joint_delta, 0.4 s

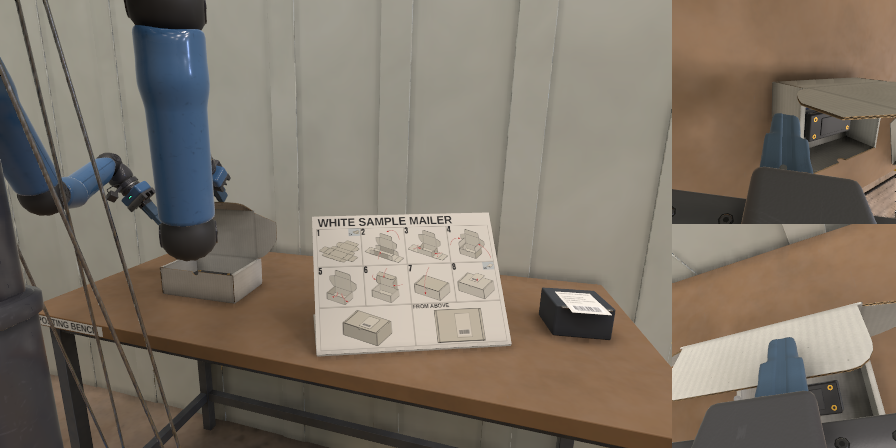R joints -32 0 124 -20 -80 36, 519 -30 1128, 74 7 -66, -7 -98 -18, 0. L joints 17 21 84 39 -102 -17, 580 229 1035, 18 -59 -79, -21 -81 55, 0. Torso joints 826. Base. Camera -483 -608 1296, 95 23 -22, 23 -97 -1

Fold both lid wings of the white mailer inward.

R666512573709393330501 L499499501499500501500 B500500500
